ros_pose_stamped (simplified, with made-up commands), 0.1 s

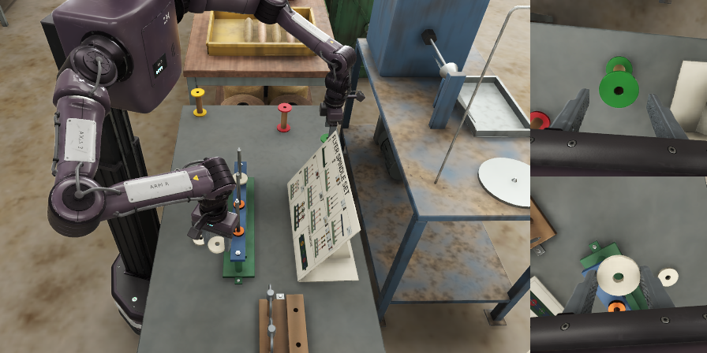R 354 -264 171, 0 0 -100, -100 10 0, 50. L 561 324 141, -1 1 -100, 29 -96 -1, 69. Base. Camera 642 -888 1124, -18 68 -72, 96 27 2
right_pose: {position: {x: 0.3535, y: -0.2642, z: 0.1708}, orientation: {x: 0.672, y: -0.741, z: 0.000, w: 0.001}}
right_gripper: {position: 0.0505}
left_pose: {position: {x: 0.5611, y: 0.3236, z: 0.1406}, orientation: {x: -0.989, y: -0.146, z: 0.002, w: 0.003}}
left_gripper: {position: 0.0691}
base: {forward: 0.0000, left: 0.0000, turn_left: 0.000}

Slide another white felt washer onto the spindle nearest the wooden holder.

right_pose: {position: {x: 0.3501, y: -0.2565, z: 0.1832}, orientation: {x: 0.731, y: -0.682, z: 0.000, w: 0.001}}
right_gripper: {position: 0.0492}
left_pose: {position: {x: 0.5613, y: 0.3235, z: 0.1405}, orientation: {x: -0.989, y: -0.146, z: 0.002, w: 0.003}}
